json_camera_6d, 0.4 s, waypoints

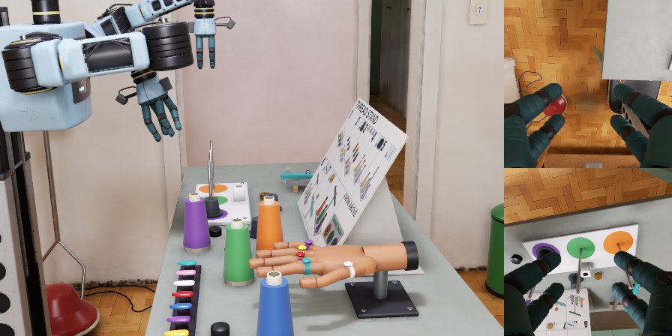R -210 -93 1556, 36 91 20, 14 -27 95, 52, tips 19 -34 131, 19 34 131, -19 34 131, -19 -34 131. L -139 -321 1905, 2 96 27, 6 27 -96, 50, tips 19 33 131, 19 -33 131, -19 -33 131, -19 33 131. Base. Camera 510, -3 -96 -27
{"right": {"position": [-0.210, -0.093, 1.556], "rotation": [-0.922, 0.320, 0.220, 0.135, -0.267, 0.954], "gripper": 0.052, "thumb": [0.019, -0.034, 0.131], "index": [0.019, 0.034, 0.131], "middle": [-0.019, 0.034, 0.131], "ring": [-0.019, -0.034, 0.131]}, "left": {"position": [-0.139, -0.321, 1.905], "rotation": [0.998, -0.039, 0.050, 0.058, 0.266, -0.962], "gripper": 0.050, "thumb": [0.019, 0.033, 0.131], "index": [0.019, -0.033, 0.131], "middle": [-0.019, -0.033, 0.131], "ring": [-0.019, 0.033, 0.131]}, "base": [0.000, 0.000, 0.000]}

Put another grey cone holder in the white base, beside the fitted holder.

{"right": {"position": [-0.200, -0.091, 1.544], "rotation": [-0.922, 0.320, 0.221, 0.135, -0.268, 0.954], "gripper": 0.043, "thumb": [0.019, -0.029, 0.130], "index": [0.019, 0.026, 0.130], "middle": [-0.019, 0.026, 0.130], "ring": [-0.019, -0.026, 0.130]}, "left": {"position": [-0.138, -0.321, 1.904], "rotation": [0.998, -0.039, 0.049, 0.058, 0.267, -0.962], "gripper": 0.050, "thumb": [0.019, 0.033, 0.131], "index": [0.019, -0.033, 0.131], "middle": [-0.019, -0.033, 0.131], "ring": [-0.019, 0.032, 0.131]}, "base": [0.000, 0.000, 0.000]}
